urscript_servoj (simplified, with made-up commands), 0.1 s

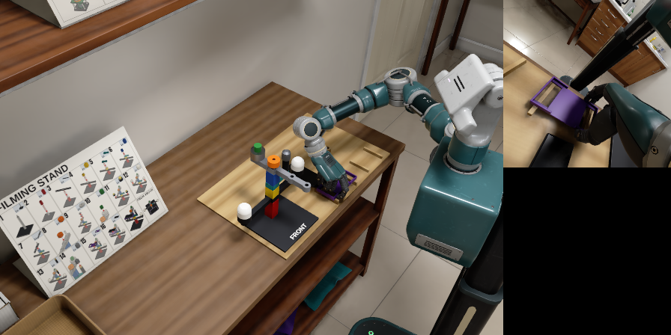R joints 77 49 -95 102 111 -93 -118, 387 -164 38, 1 1 -100, -98 19 -1, 61, tips 15 10 124, 24 86 125, 6 86 125, -10 40 63, -21 39 56. Torso joints 664. Base. Camera 53 933 1179, 36 -63 -69, -87 -50 1
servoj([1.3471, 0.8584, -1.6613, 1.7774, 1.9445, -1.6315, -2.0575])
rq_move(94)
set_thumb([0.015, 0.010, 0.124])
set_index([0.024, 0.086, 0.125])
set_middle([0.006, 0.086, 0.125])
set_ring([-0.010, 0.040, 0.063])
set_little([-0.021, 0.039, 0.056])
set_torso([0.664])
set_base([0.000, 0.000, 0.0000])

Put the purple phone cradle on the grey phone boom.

rq_move(133)
set_thumb([0.017, 0.047, 0.116])
set_index([0.023, 0.066, 0.123])
set_middle([0.006, 0.065, 0.121])
set_ring([-0.010, 0.040, 0.060])
set_little([-0.020, 0.039, 0.055])
